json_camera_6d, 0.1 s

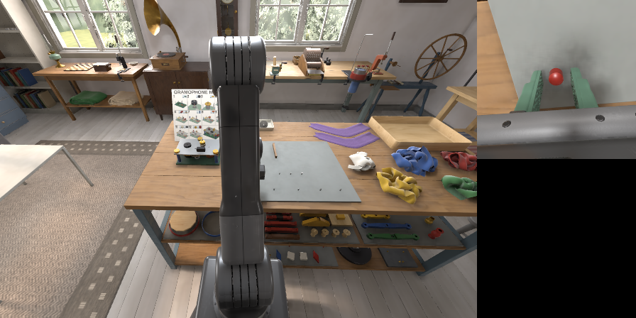R 52 126 841, 0 75 66, 100 2 -2, 34. Base. Head 3 41. Camera 679, 0 -75 -66
{"arm": {"position": [0.052, 0.126, 0.841], "rotation": [0.026, -0.659, 0.752, 1.000, 0.016, -0.020], "gripper": 0.034}, "base": [0.000, 0.000, 0.000], "head": [0.045, 0.720]}

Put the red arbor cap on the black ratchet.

{"arm": {"position": [0.052, 0.128, 0.844], "rotation": [0.027, -0.660, 0.751, 1.000, 0.016, -0.021], "gripper": 0.034}, "base": [0.000, 0.000, 0.000], "head": [0.043, 0.721]}
